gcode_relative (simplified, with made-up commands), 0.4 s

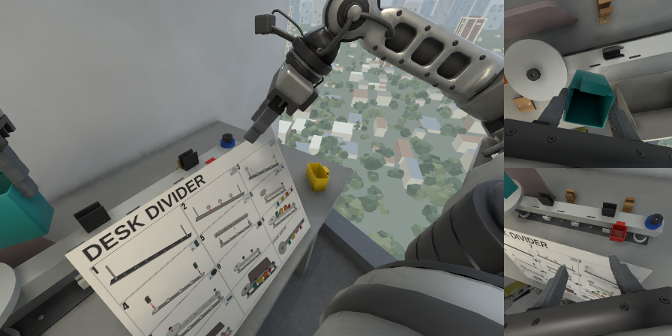R 379 -294 1066, 44 37 -82, 64 -77 0, 64. L 478 74 1046, 0 0 -100, -22 -97 0, 58. Base. Head -40 38. Camera 106 -56 1249, 60 -51 -62, -64 -76 0

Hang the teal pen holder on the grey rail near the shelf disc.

T2 G91 G1 X-11.0 Y-15.5 Z-44.0 A0.1 B-0.1 C15.3 S53.6
